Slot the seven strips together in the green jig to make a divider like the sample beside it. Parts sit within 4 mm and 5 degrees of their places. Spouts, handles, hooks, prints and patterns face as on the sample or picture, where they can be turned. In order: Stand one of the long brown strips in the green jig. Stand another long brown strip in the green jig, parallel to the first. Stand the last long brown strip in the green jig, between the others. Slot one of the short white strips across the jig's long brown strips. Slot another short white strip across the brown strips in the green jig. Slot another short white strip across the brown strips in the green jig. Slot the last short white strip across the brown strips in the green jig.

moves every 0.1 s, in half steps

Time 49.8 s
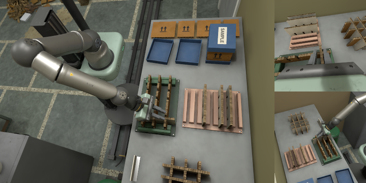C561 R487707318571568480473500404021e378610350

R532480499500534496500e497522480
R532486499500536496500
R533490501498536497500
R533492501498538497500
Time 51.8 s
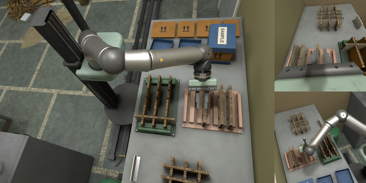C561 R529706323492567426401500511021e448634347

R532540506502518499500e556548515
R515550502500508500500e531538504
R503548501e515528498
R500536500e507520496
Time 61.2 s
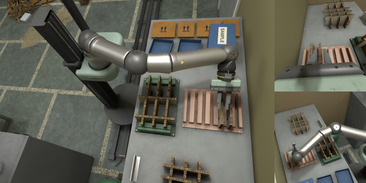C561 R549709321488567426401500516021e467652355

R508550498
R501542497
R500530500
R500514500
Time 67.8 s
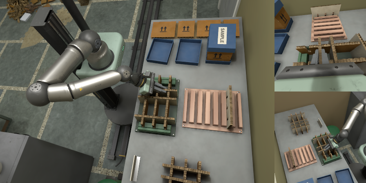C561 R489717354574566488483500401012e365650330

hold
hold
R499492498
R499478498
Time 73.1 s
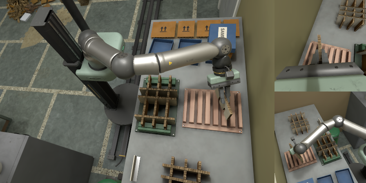C561 R550698325512578438402500481009e454643346

R458486528501462502500e425468462
R456488532502464499500e425470466
R454490533502464499500e425476469
R452492532501462502500e424480472
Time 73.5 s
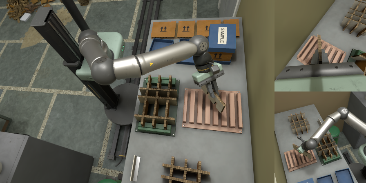C561 R540695332529578445411500454009e437637339

R450494533501462502500e423484474
R449496536500464500500e423488477
R448498537500464500500e422492480
R444500539501462502500e420496481
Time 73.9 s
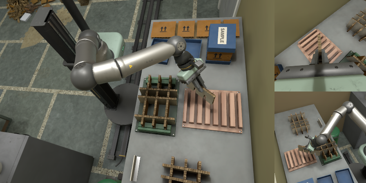C561 R528694340544578455428500430009e420634334

R442500540501462502500e416500481
R439500542502462499500e416504486
R436502544502462499500e411506489
R431502545501462502500e413510492
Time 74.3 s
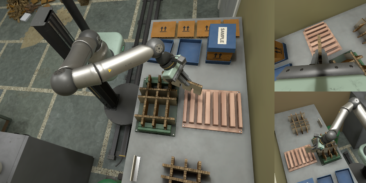C561 R515694349555578470452500412009e401634331

R430500546501464502500e412516495
R427500550500464500500e410518499
R430502546500468500500e418518504
R437502539501478502500e430514505
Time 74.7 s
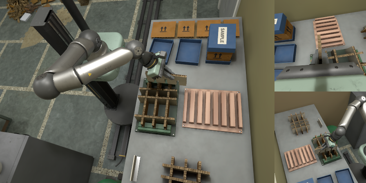C561 R498694360561578485477499403009e381637330

R451504530503488501500
R469508519503494501500
R485508509
hold
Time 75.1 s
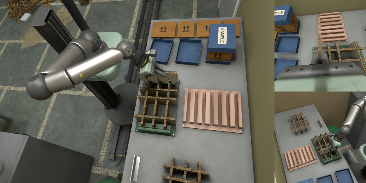C561 R491695365562578490483500401009e374639331

hold
hold
R500510500
R498518501
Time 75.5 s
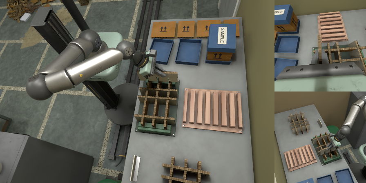C561 R491696365561578490483500401009e374639331

R500522500
R500524500
R500532500
R500540500e512524488
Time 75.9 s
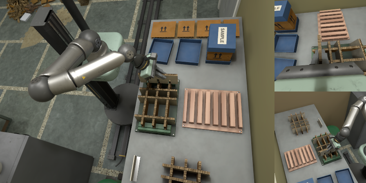C561 R490702365561578490483500401009e375642330

R500548500e513530487
R500554500e512534485
R500554500e512538485
R500550500e513538487
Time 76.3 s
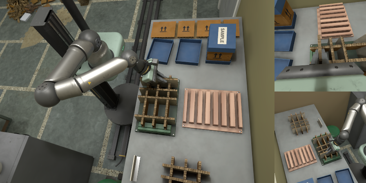C561 R491713365561578490483500401009e378649327

R500540500
R499528498
R499516498
hold
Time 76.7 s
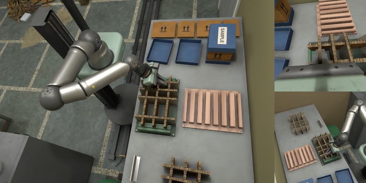C561 R491719365561578490483501401009e379653325

R500502500
hold
R500502500497500499512
hold
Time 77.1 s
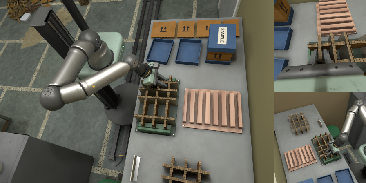C561 R491719365561578489483499401021e379653325

hold
hold
R500496500
R500486500
R500472500
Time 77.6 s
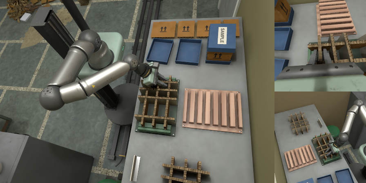C561 R491718365561578489483499401021e379652326

R500450500e490464513
R498430504500500500539e487454520
R495420515e486446523
R495422526e490448522
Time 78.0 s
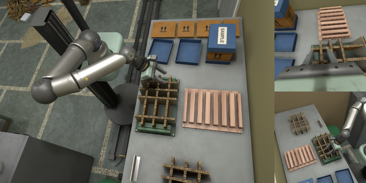C561 R490704366561578489483499401060e376642330

R494436532e495458519
R492452533
R492472526
R496486517
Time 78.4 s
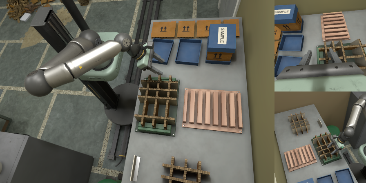C561 R488692373561578489483499402060e376634333

R498494508
hold
hold
hold
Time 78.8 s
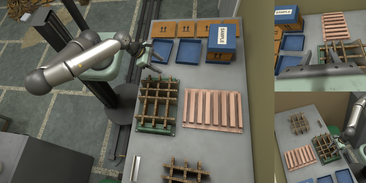C561 R488692374561578489483499401060e376633333

hold
hold
hold
hold
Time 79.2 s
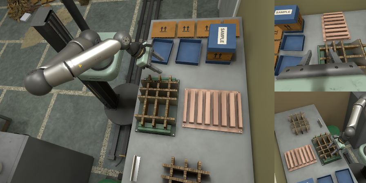C561 R488692374561578489483499401060e376634333

hold
hold
hold
hold
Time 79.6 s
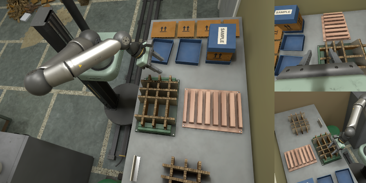C561 R488692374561578489483499401060e376634333

done
